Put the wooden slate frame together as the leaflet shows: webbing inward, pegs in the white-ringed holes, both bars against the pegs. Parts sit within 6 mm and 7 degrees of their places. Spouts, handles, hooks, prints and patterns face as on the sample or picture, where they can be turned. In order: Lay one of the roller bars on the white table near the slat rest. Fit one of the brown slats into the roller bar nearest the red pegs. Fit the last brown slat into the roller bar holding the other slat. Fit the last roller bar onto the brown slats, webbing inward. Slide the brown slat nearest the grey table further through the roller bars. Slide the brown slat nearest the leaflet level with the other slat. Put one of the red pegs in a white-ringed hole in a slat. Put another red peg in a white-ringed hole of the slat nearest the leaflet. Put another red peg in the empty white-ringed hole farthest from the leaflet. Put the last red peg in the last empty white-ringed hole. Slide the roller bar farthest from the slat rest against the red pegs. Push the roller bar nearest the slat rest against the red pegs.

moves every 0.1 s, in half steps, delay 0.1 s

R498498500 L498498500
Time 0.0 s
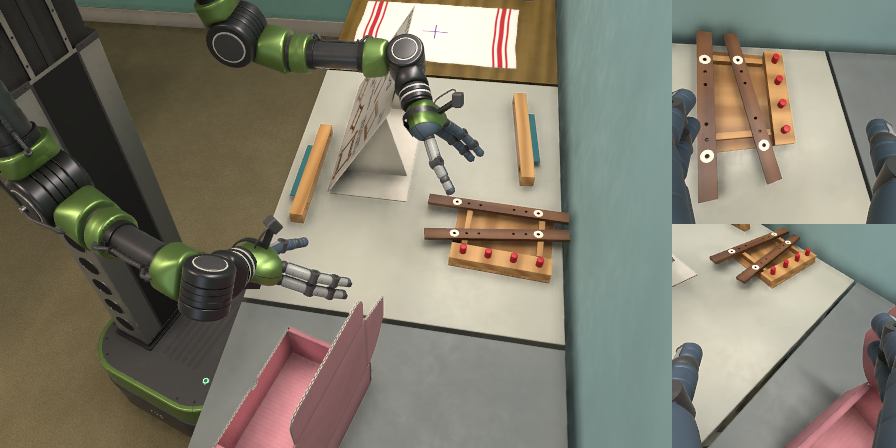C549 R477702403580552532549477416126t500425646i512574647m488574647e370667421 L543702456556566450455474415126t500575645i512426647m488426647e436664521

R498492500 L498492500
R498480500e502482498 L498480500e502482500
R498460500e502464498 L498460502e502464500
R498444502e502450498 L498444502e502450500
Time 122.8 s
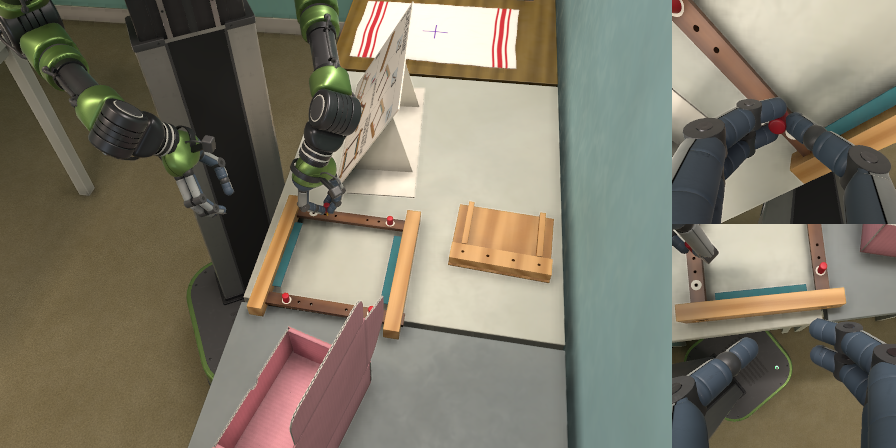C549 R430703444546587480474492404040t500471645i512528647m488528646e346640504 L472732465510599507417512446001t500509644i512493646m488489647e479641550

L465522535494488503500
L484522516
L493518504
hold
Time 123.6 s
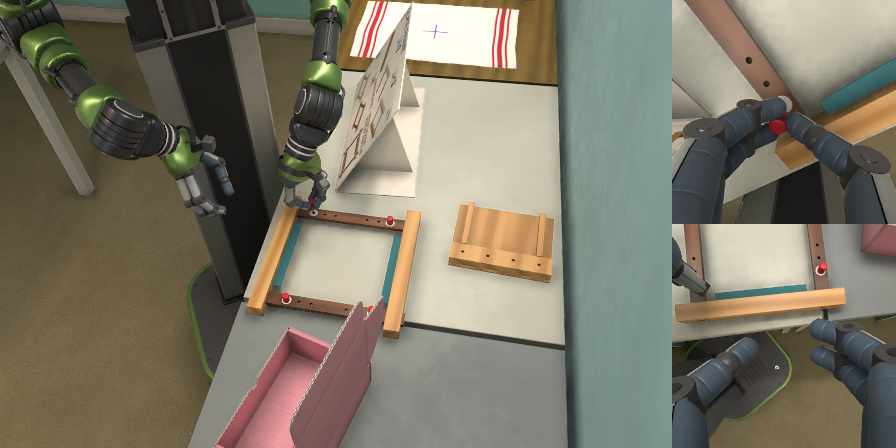C549 R430703444546587480474492404040t500471645i512528647m488528646e346640504 L468736470509599505419510442001t500509645i512493646m488489646e487639553

hold
hold
L500500497
hold
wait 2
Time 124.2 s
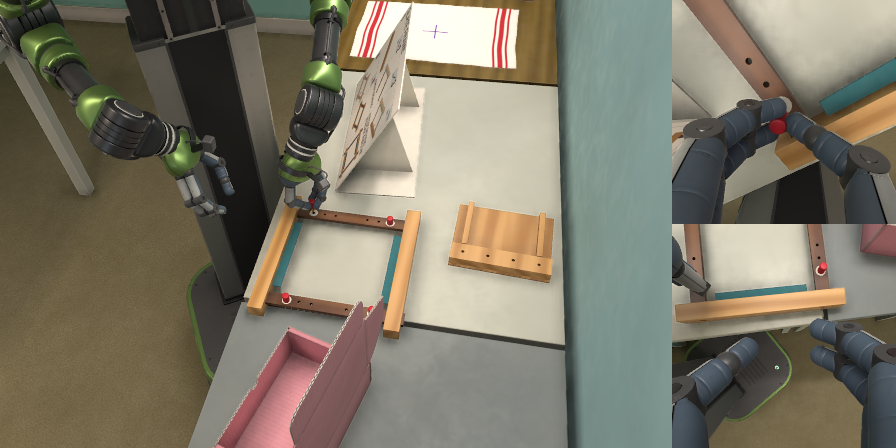C549 R430703444546587480474492404040t500471645i512528647m488528646e346640504 L468736469509599505419510442001t500509645i512493646m488489646e487639553

L501504501504500501500
L501506501506500503500
L500510500506500503500
L501510499
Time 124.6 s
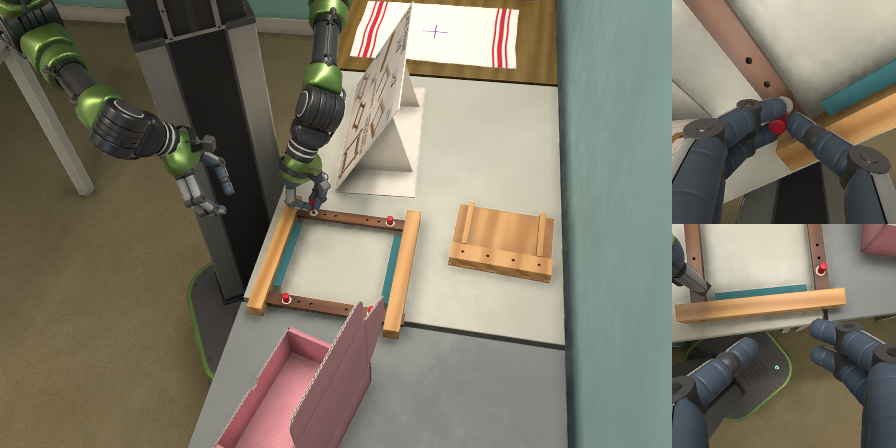C549 R430703444546587480474492404040t500471645i512528647m488528646e346640504 L468737470507599508419510442001t500509645i512493646m488489646e485640552

L500510500
L500508500
L500506500
hold
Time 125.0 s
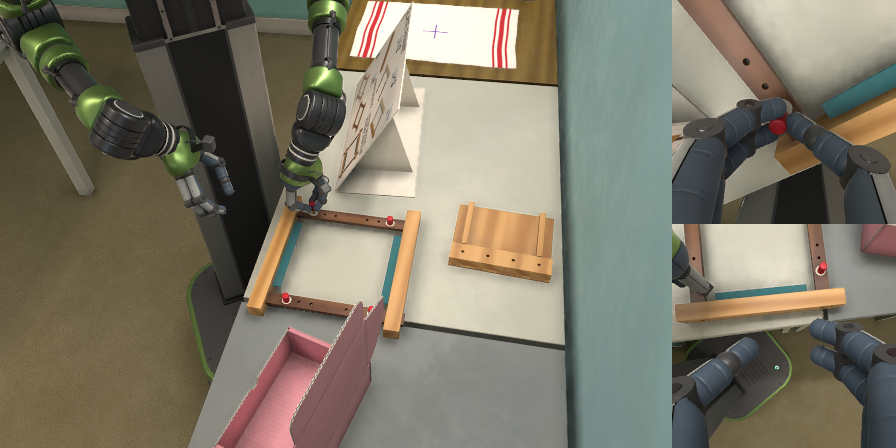C549 R430703444546587480474492404040t500471645i512528647m488528646e346640504 L468738470507599508419511442001t500509645i512493646m488489646e484640551

hold
hold
L500508500
L500514500
L500520500
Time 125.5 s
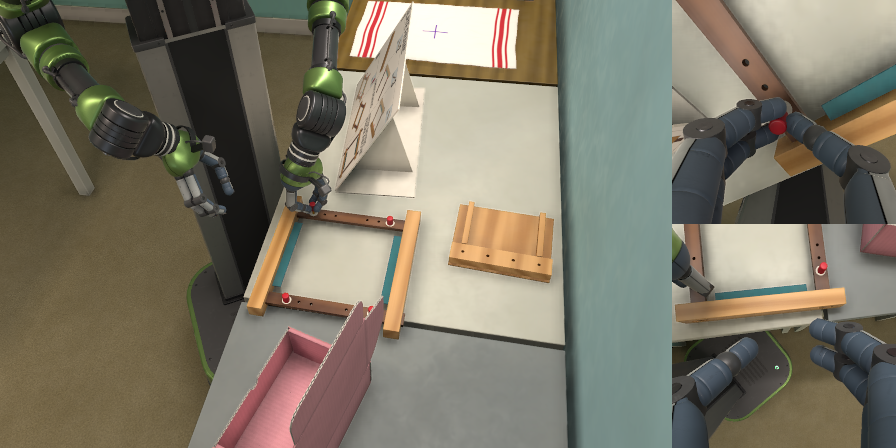C549 R430703444546587480474492404040t500471645i512528647m488528646e346640504 L468739470507599508419511442001t500509645i512493646m488490646e484641551

L501524501
L501524501
L501520501t500494498i500503499m500507497
Lt500498499i500501500m500503499
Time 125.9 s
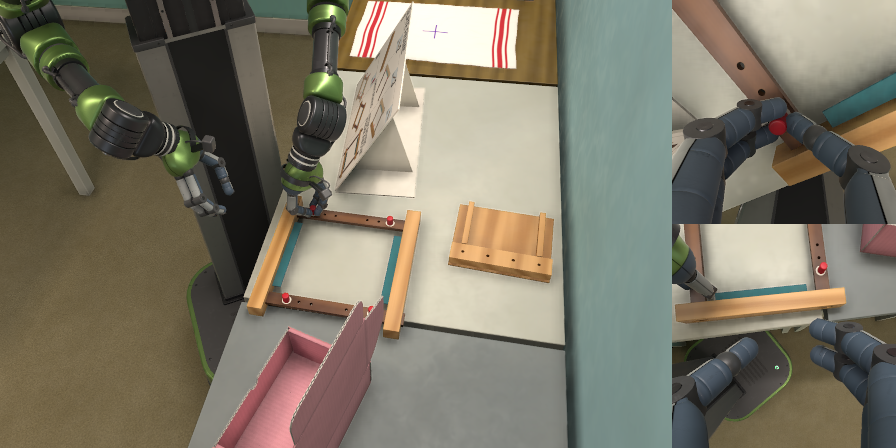C549 R430703444546587480474492404040t500471645i512528647m488528646e346640504 L468741469507599508419511442000t500509644i512493646m488489646e484641550

Lt500501500i500499500m500499500
Lt500503501i500498500m500499500
Lt500505501i500497500m500498500
Lt500507501i500495500m500497500
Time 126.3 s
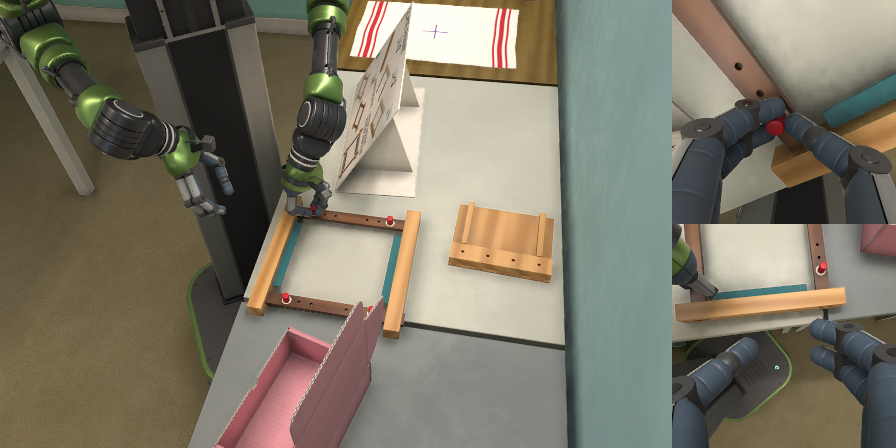C549 R430703444546587480474492404040t500471645i512528647m488528646e346640504 L468742469507599508419510442003t500509643i512492646m488486647e484641549

Lt500513502i500489501m500493500
Lt500515503i500487501m500492500
Lt500516504i500487501m500492500
Lt500517505i500490501m500498500
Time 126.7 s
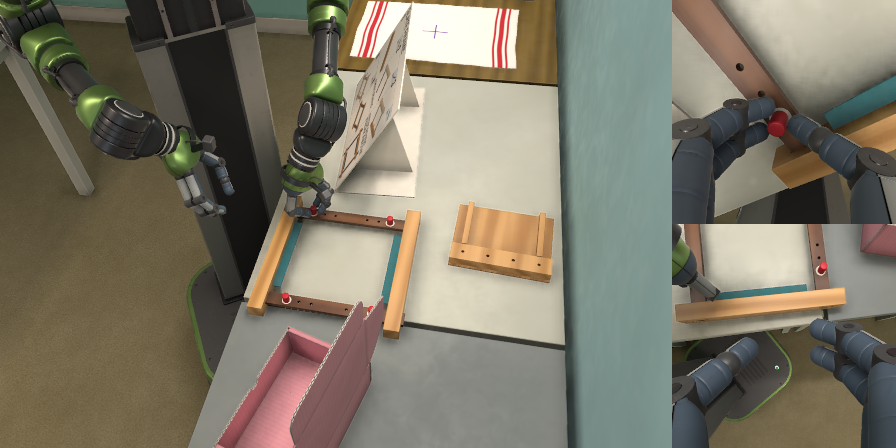C549 R430703444546587480474492404040t500471645i512528647m488528646e346640504 L468742470507599508419510442017t500514642i512480646m488479646e484641550

Lt500516505i500499501m500502501
Lt500517505i500503500m500503500
Lt500518505i500504500m500502500
Lt500519506i500503500
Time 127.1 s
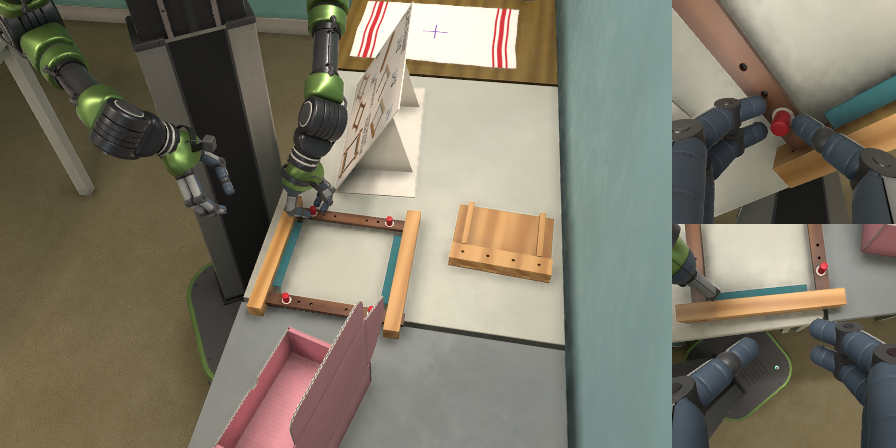C549 R430703444546587480474492404040t500471645i512528647m488528646e346640504 L468741470507599508419510442019t500516643i512479647m488481647e484641550

Lt500519505
Lt500520505
Lt500520505
R501502499 L500510500
R503512500 L500498500t500519505
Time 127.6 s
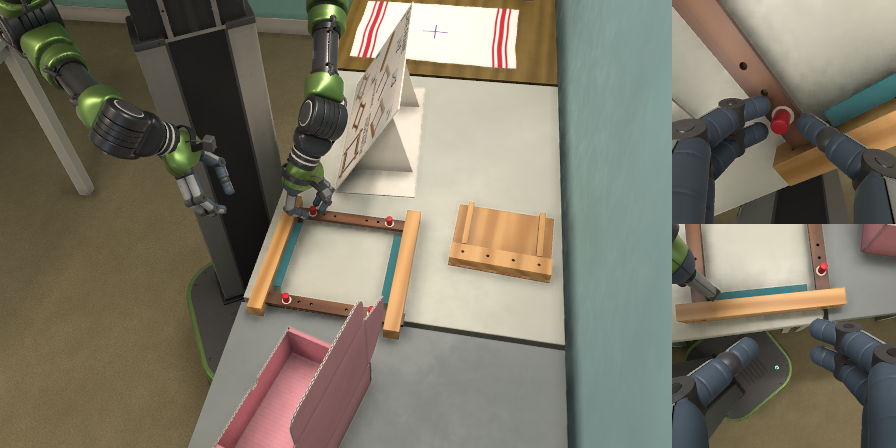C549 R430703444546587480474492404040t500471645i512528647m488528646e346640504 L468741470506599508419510442022t500520645i512481647m488481647e483641550

R507526501503502500500 L500484494499500499500t500516504
R516550504504506501500 L503462477494504500500t500499500
R524574507507510501500 L508450460490508499500t500492498
R531594511507512501500 L520446432482514499500t500488497
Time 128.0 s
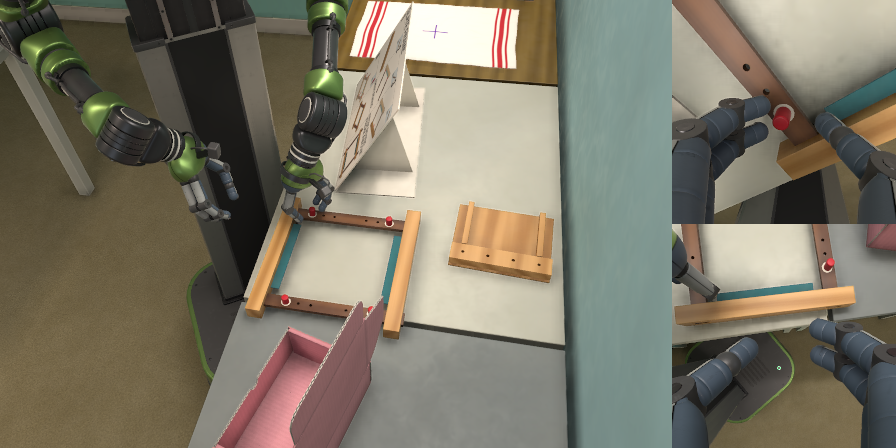C549 R432710445545587481471494404040t500471645i512528647m488528646e345641500 L468737467507600505418509443032t500530648i512481647m488481647e483641551

R533604513508514500500 L531446409475518497500t500491498
R533606513508514500500 L544450394470520496500t500494499
R531598511507514501500 L551452390469520494500t500497499
R524580510507510501500 L558456391469522492500
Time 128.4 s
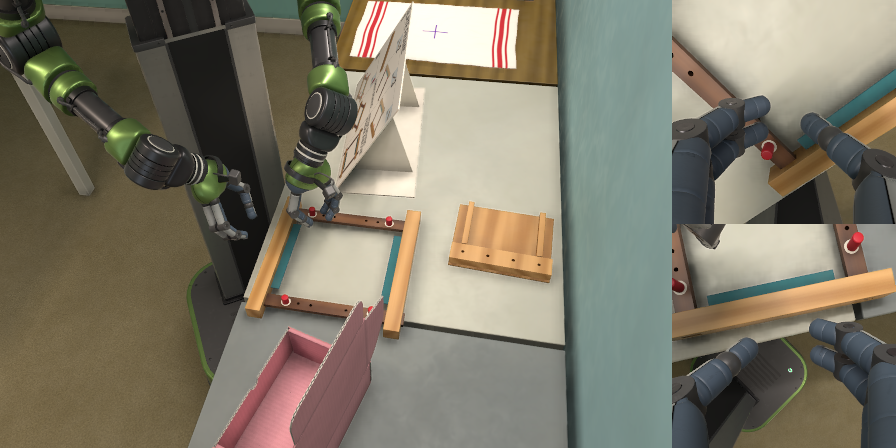C549 R438728447543588481463498407040t500471645i512528647m488528646e346645491 L475728450509599488412502452023t500521646i512481647m488481647e475644545

R518558507 L564460394469522492500
R510534504503504500500 L571464398470522490500
R506518503 L576468401470520490500
L582474407470520490500
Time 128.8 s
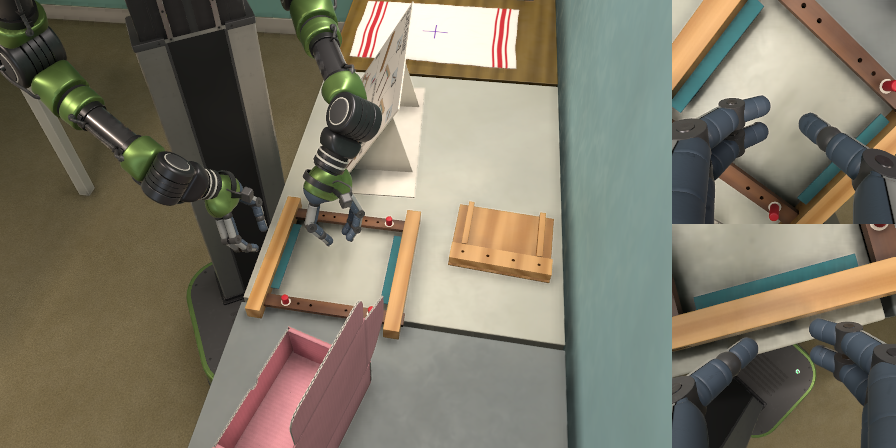C549 R440736448542589482460500408040t500471645i512528647m488528646e348647487 L487721431511595469407499464022t500520645i512481647m488481647e470648534

R501504501 L582480418472518489500
L575488439476514490500
L561496462483510492500
L541500482489506494500
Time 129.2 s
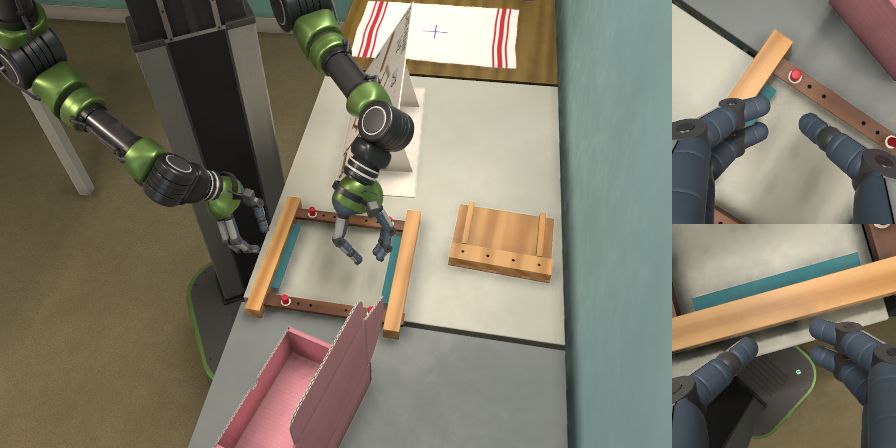C549 R440737448542589482460500408040t500471645i512528647m488528646e348647487 L499718419512589456404499472022t500520645i512481647m488481647e470650525

L523502494494504497500
L510500499
hold
hold
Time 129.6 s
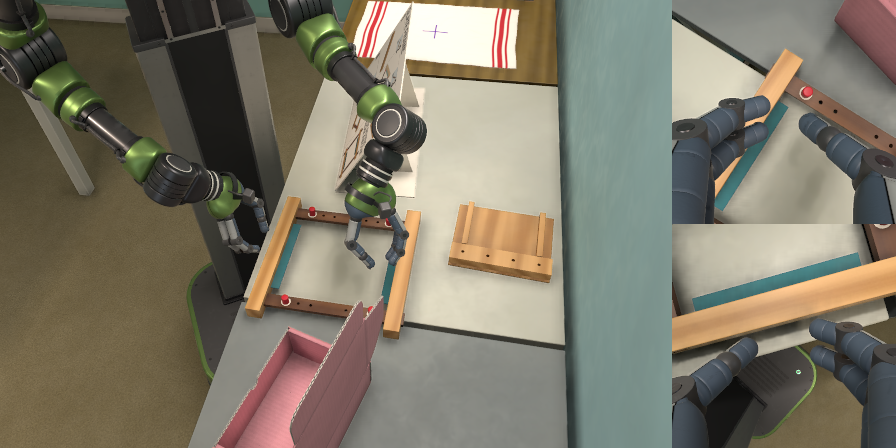C549 R440737448542589482460500408040t500471645i512528647m488528646e348647487 L503719418512587452403500475022t500520645i512481647m488481647e470651521

hold
hold
hold
L497500503
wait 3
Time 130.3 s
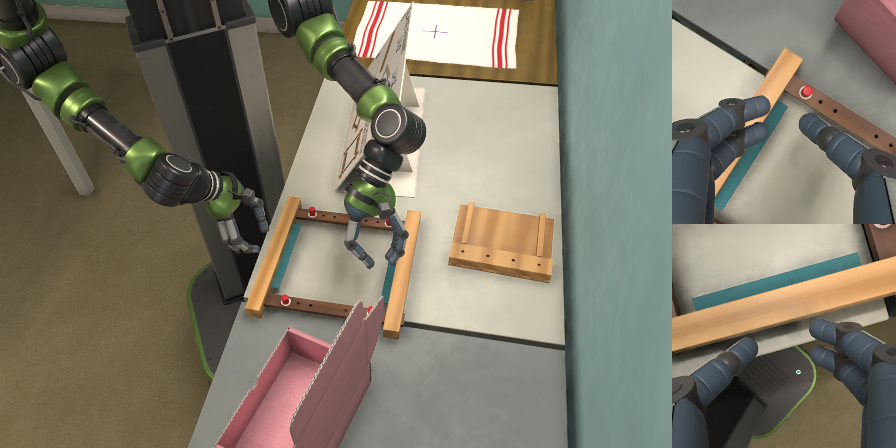C549 R440737448542589482460500408040t500471645i512528647m488528646e348647487 L503719418513587452403500475022t500520645i512481647m488481647e470651521

R500502500 L501500501
R499512499
R499526496
R500536494500502500500
R506540494
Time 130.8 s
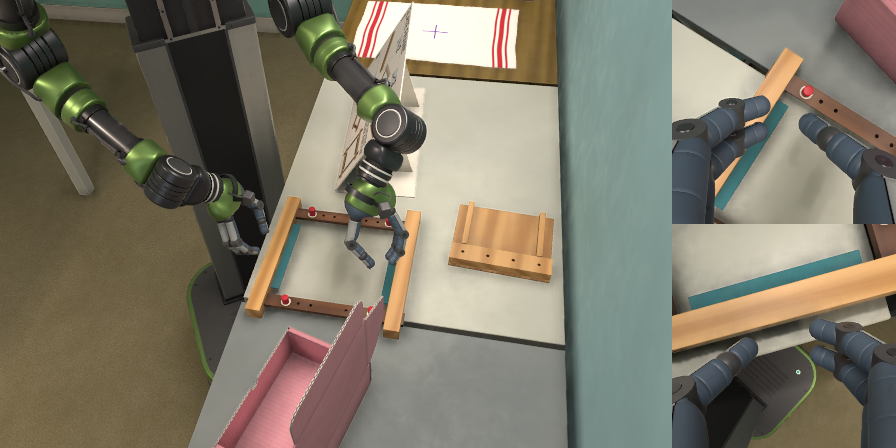C549 R440739448542589482460500408040t500471645i512528647m488528646e350647486 L503719418513587452403500475022t500520645i512481647m488481647e470651521

R514530494
R524516496
R531506494
R538502493
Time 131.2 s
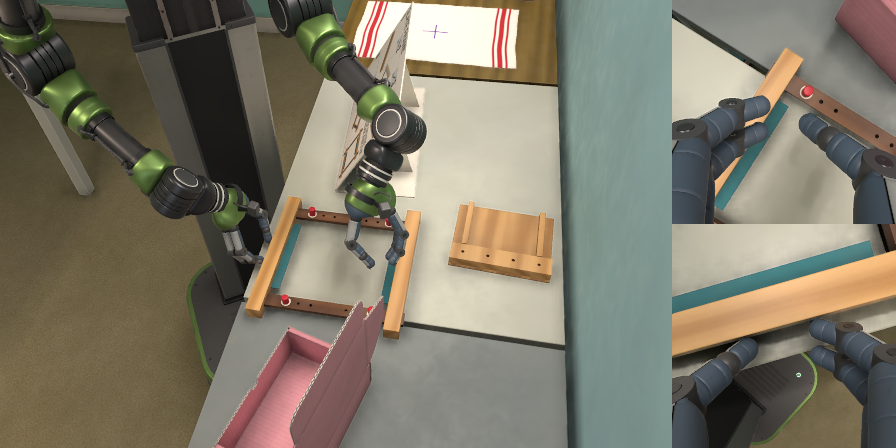C549 R443744447541589482459500409040t500471645i512528647m488528646e353649482 L503719418513587452403500475022t500520645i512481647m488481647e470651521

R541500493
R542500494
R540500494
R534500494
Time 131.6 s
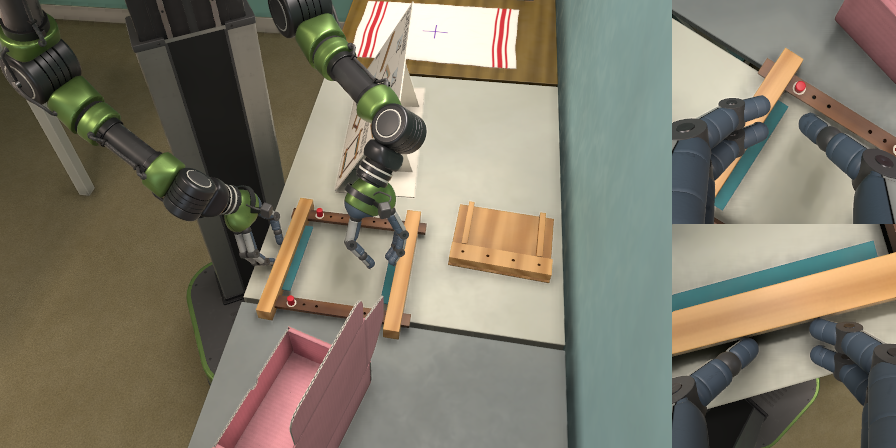C549 R450744445541589481459500409040t500471645i512528647m488528646e357651478 L503719418513587452403500475022t500520645i512481647m488481647e470651521

R527500496
R523498497
R518498496
R511498497
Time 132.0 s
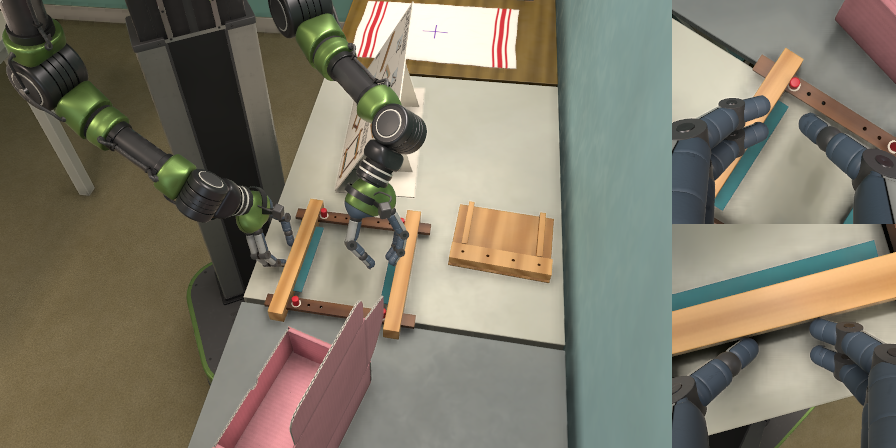C549 R454744444541589481459500409040t500471645i512528647m488528646e359651476 L503719418513587452403500475022t500520645i512481647m488481647e470651521

R504498499
R497496503
R494496503
R492496503
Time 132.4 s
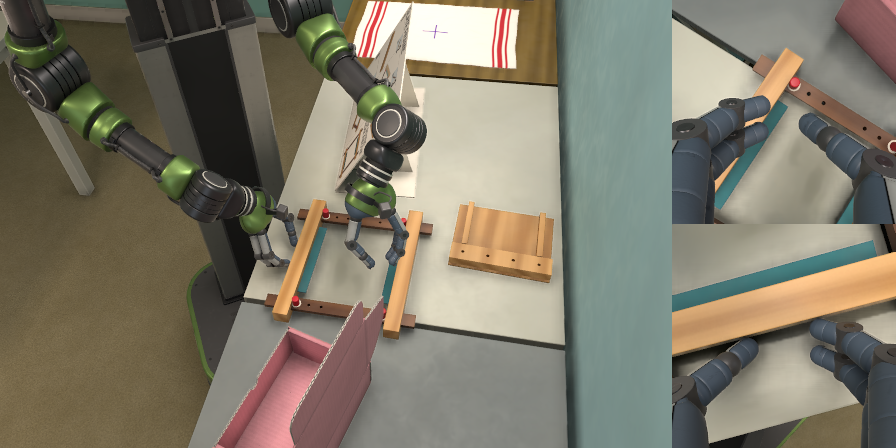C549 R455744444542589481460500409040t500471645i512528647m488528646e360651476 L503719418513587452403500475022t500520645i512481647m488481647e470651521

hold
hold
hold
hold
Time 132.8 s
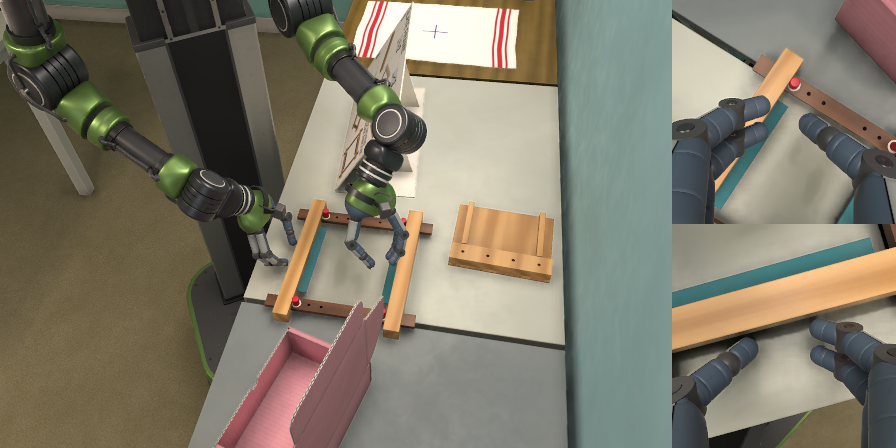C549 R454744444542589481459500409040t500471645i512528647m488528646e359651476 L503719418513587452403500475022t500520645i512481647m488481647e470651521

R499486501
R497470503500498500500t500496500i500504500m500504500
R492442506500492500500t500487500i500513500m500513500
R482422510499486499500t500483500i500517500m500517500
R463408520499480496500
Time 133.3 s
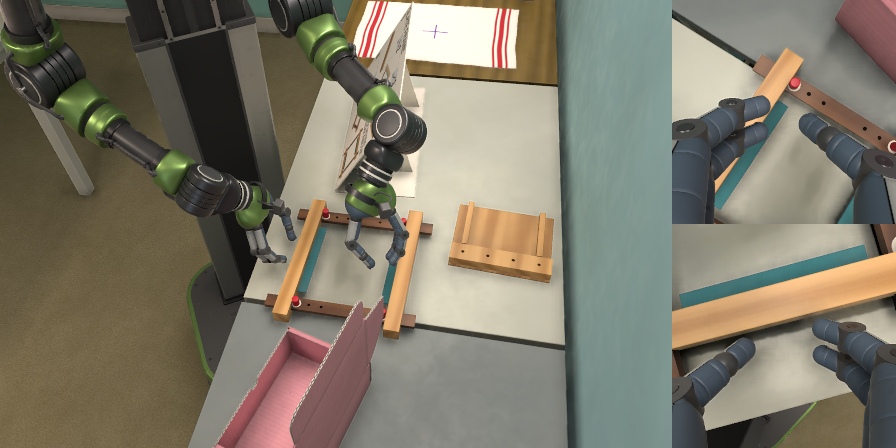C549 R454737445542589483462500408055t500463646i512535647m488535647e356650479 L503719418513587452403500475022t500520645i512481647m488481647e470651521

R448410530499478493500
R441430534499480493500
R446454531497482494500
R460478523
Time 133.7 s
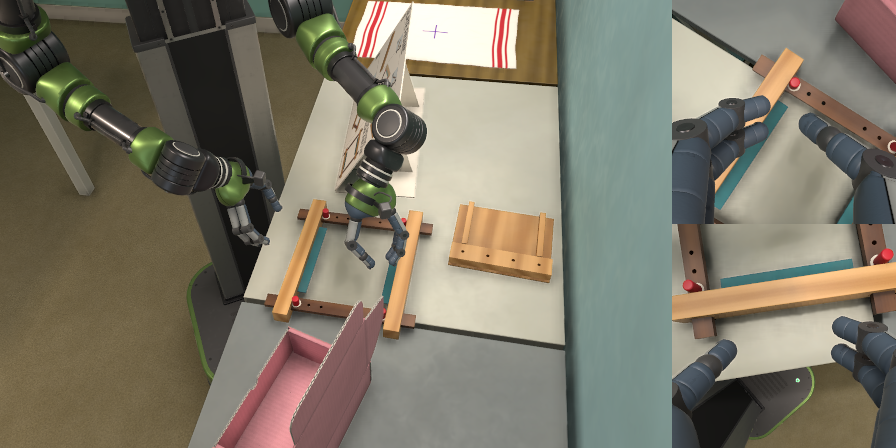C549 R445723449547587487473500404075t500454645i512545647m488545647e347646487 L503719418513587452403500475022t500520645i512481647m488481647e470651521

R476492513499494499500
hold
hold
hold
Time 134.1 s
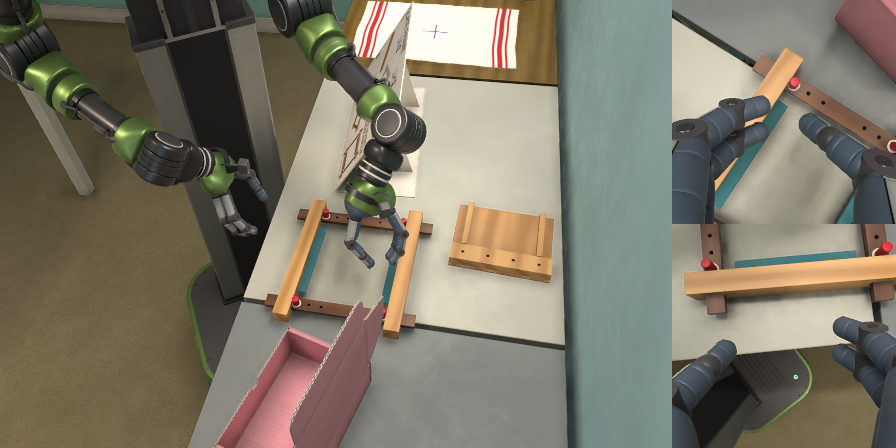C549 R441721452548587488477500403075t500453645i512545647m488545646e345645490 L503719418513587452403500475022t500520645i512481647m488481647e470651521

hold
hold
L506504506503506500500t500508500i500491500m500492500
L513512513508514500500t500512500i500488500m500488500
L523520520513524501500
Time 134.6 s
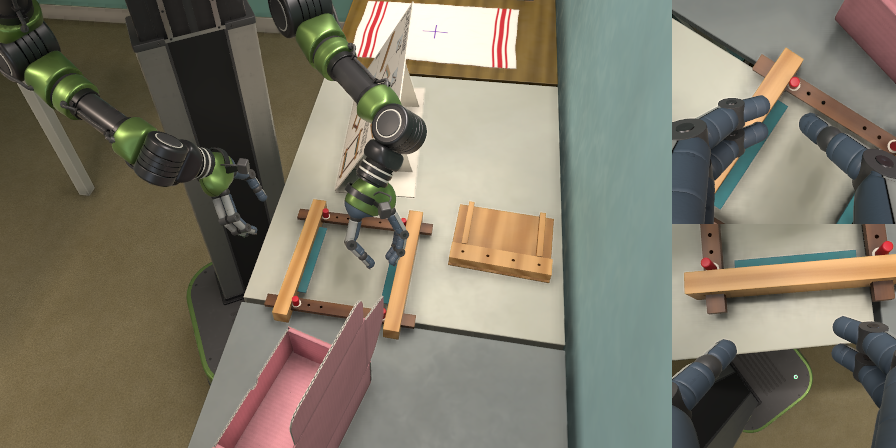C549 R441721452548587488477500403075t500453645i512545647m488545646e345645490 L503719418512587453403500476030t500524645i512477647m488477647e470651520

L530528527516532501500
L533530530517538503500m500498500
L535532532518538504500
L535532532518540504500
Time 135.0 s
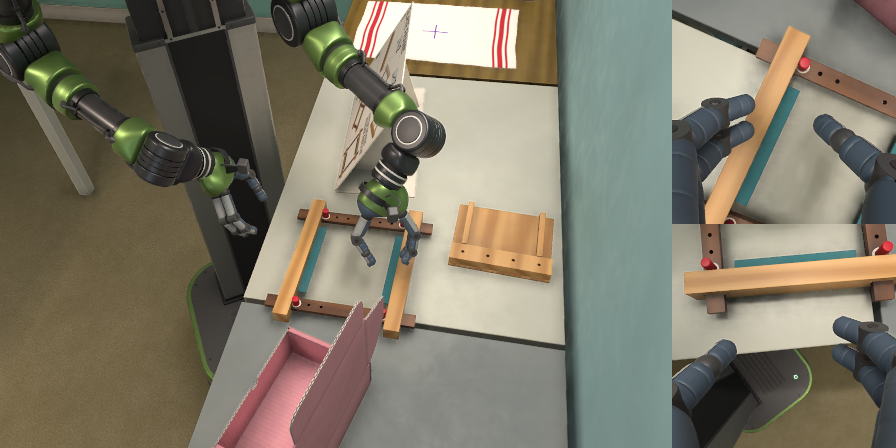C549 R441721452548587488477500403075t500453645i512545647m488545646e345645490 L508724423502591459400500495046t500532645i512469647m488469647e474653512

L535530532518538504500
L531528531516536507500
L527524527513532507500
L518516518508524506500
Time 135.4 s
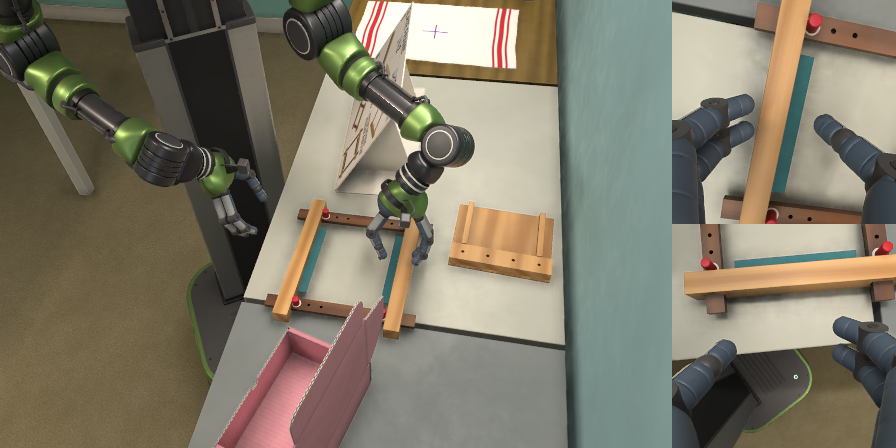C549 R441721452548587488477500403075t500453645i512545647m488545646e345645490 L513729428491595469402496518046t500532645i512469647m488469647e481653503

L511510511506514503500
L504504507503506500500
hold
hold
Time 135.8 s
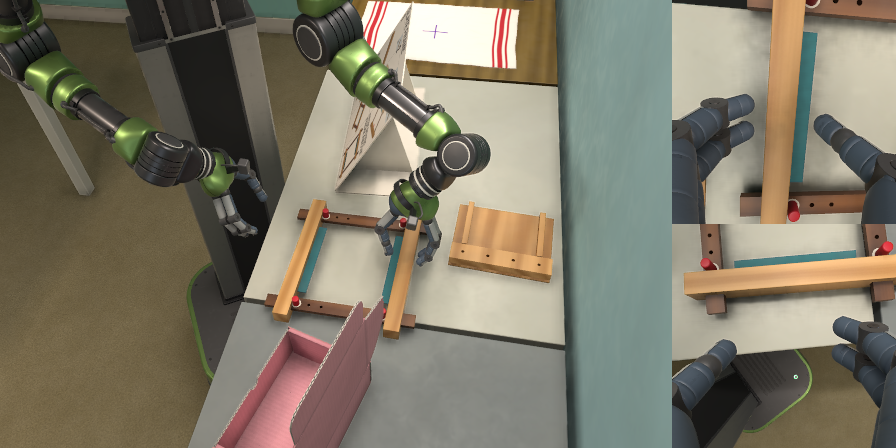C549 R441721452548587488477500403075t500453645i512545647m488545646e345645490 L516731430487595473404494526046t500532645i512469647m488469647e483653501

hold
L499510501
L499520501
L499534501
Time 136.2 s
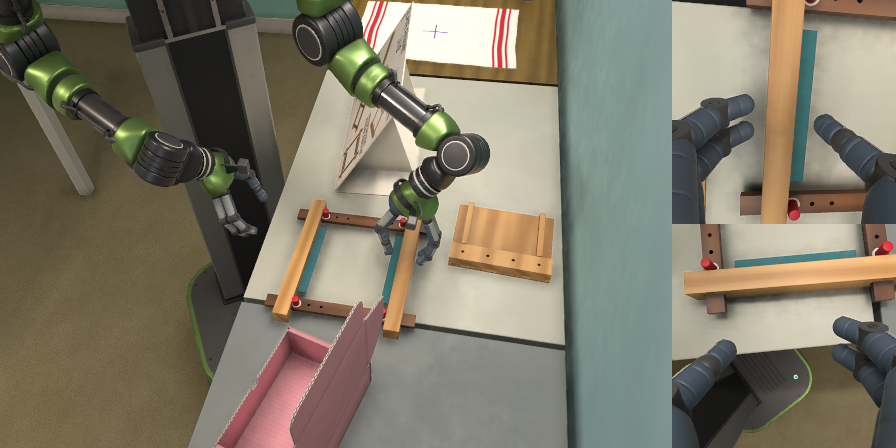C549 R441721452548587488477500403075t500453645i512545647m488545646e345645490 L515732431487595473404494526046t500532645i512469647m488469647e483653500

L500540500
L499540501
L500534500t500496500i500505500m500504500
L499524501t500495500m500505500
